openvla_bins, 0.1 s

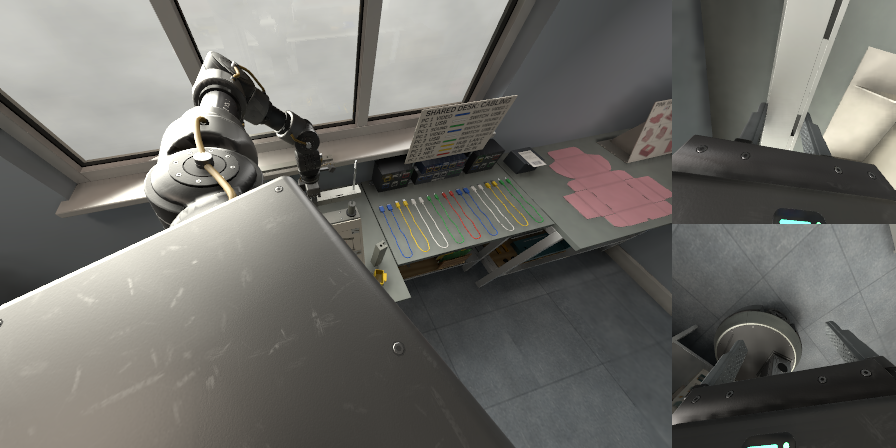R 238 854 581, 0 55 83, -17 82 -55, 110. L -91 -97 899, 0 55 83, 26 81 -53, 44. Base. Head 55 57. Camera 1608, 0 -55 -84

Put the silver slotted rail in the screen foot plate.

128 128 128 128 128 128 255 128 134 137 128 128 128 78 128 128 128 128 128
